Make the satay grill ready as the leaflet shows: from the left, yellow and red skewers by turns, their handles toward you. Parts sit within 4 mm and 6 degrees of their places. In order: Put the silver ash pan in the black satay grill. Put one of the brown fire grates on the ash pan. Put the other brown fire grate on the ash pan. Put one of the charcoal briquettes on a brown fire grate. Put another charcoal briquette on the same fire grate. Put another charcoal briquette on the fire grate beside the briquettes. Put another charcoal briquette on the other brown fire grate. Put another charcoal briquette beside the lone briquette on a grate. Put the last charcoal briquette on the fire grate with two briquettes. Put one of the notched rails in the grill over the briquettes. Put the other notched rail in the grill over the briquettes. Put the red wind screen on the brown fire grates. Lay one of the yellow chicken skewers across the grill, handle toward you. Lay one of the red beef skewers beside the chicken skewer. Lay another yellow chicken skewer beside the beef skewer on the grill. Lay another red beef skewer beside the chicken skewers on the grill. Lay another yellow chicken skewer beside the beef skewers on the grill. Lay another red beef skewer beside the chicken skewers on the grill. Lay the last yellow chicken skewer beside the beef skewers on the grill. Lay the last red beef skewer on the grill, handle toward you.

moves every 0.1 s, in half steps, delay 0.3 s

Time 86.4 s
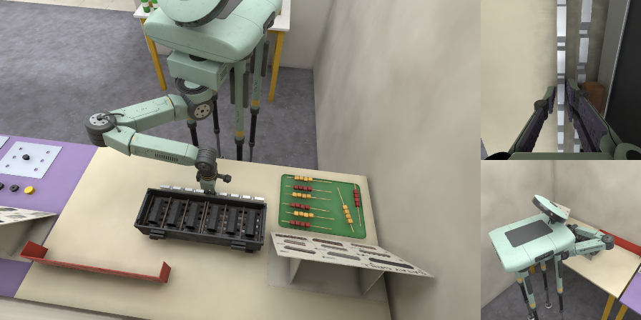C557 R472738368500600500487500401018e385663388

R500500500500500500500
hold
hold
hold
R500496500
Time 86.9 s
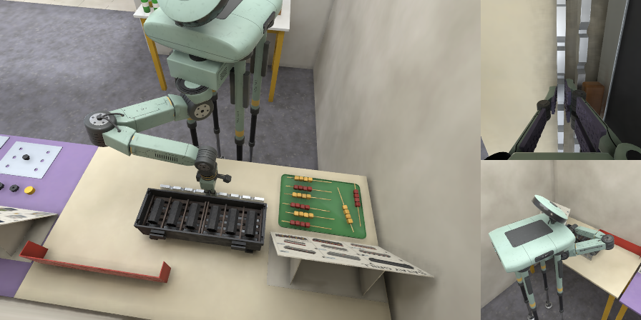C557 R472738368500600500486500401012e385663388

R500480500
R500456500
R500424500
R500400500
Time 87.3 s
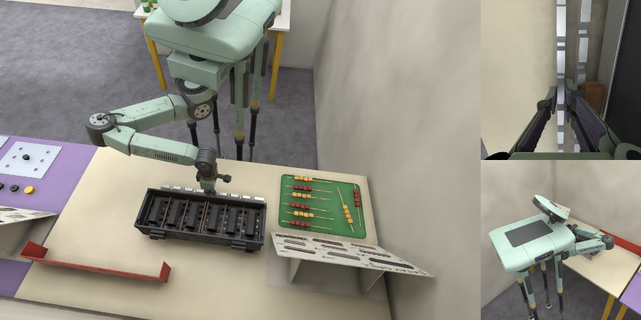C557 R472738368500600500486500401011e385662389

R500392497
R499394492
R497412475
R495432454
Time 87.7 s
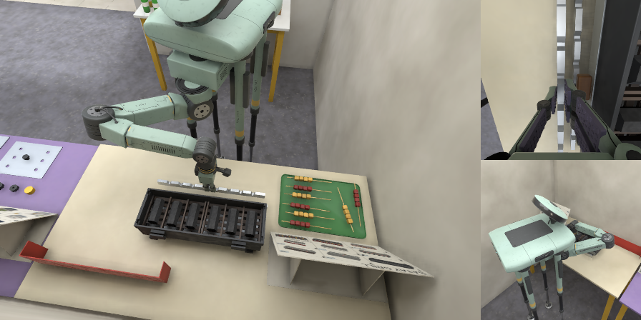C557 R472721369500600500486500401011e385654393

R491464433
R490498424
R492516435
R494516455
